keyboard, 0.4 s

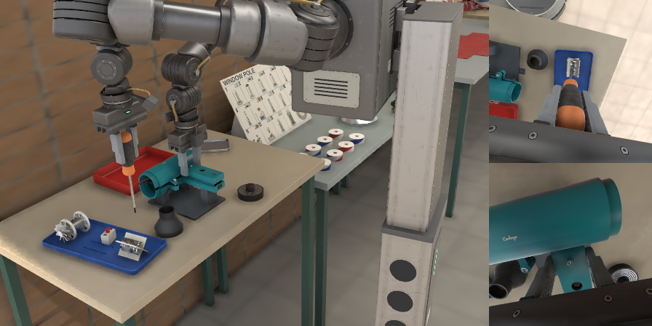R -182 693 1397, 0 100 0, 60 0 80, 43. L -286 518 1122, 1 100 0, -60 1 -80, 29. Base. Camera 791, -2 44 90, 100 4 0

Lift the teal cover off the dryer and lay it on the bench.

R> a1 r3 x10 L> x29
